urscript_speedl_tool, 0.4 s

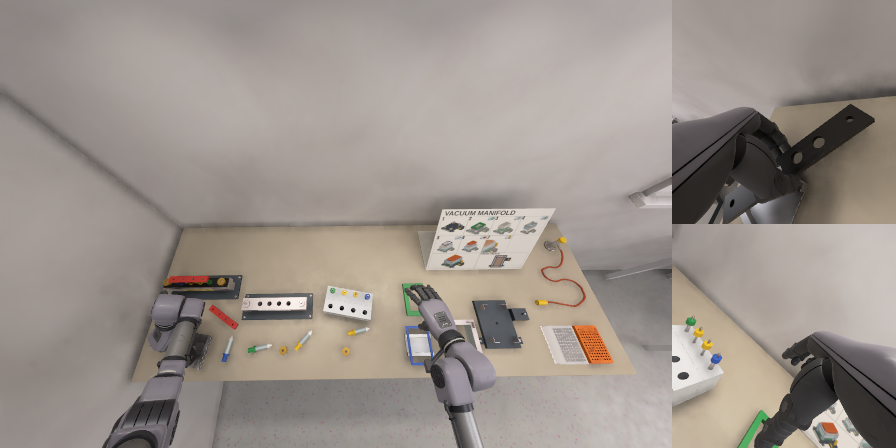R 255 759 101, -9 94 33, -25 -34 91, 96, tips 15 -12 123, 26 105 124, 5 106 125, -16 106 122, -40 102 103. L -588 917 28, 3 100 -2, 69 -1 73, 30, tips 15 -24 124, 22 -69 125, 5 -69 125, -12 -43 55, -28 -40 51. Base. Head 0 62. Camera 968, 0 88 47, 100 0 0

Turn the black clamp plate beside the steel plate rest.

speedl(in_tool([0.000, 0.000, 0.000, 0.00, 0.00, 0.00]), a=5) # right
rq_move(0) # right
set_thumb([0.000, 0.000, 0.000]) # right
set_index([0.000, 0.000, 0.000]) # right
set_middle([0.000, 0.000, 0.000]) # right
set_ring([0.000, 0.000, 0.000]) # right
set_little([0.000, 0.000, 0.000]) # right
speedl(in_tool([-0.065, -0.006, 0.013, 0.05, 0.02, -0.72]), a=5) # left
rq_move(215) # left
set_thumb([0.000, 0.000, 0.000]) # left
set_index([0.000, 0.000, 0.000]) # left
set_middle([0.000, 0.000, 0.000]) # left
set_ring([0.000, 0.000, 0.000]) # left
set_little([0.000, 0.000, 0.000]) # left
set_base([0.000, 0.000, 0.000])
set_head([0.00, 0.00])
